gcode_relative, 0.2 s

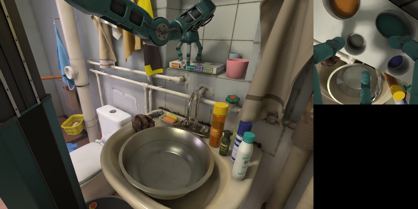R 517 392 439, 7 20 -98, 73 -67 -9, 79, tips 0 -46 153, 42 24 152, -41 24 153. Base. Camera 331 -455 577, 1 91 -42, 100 -2 -1

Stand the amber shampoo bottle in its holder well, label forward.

G91 G1 X-9.0 Y-10.1 Z6.9 A4.7 B-5.8 C-0.3 S83.4
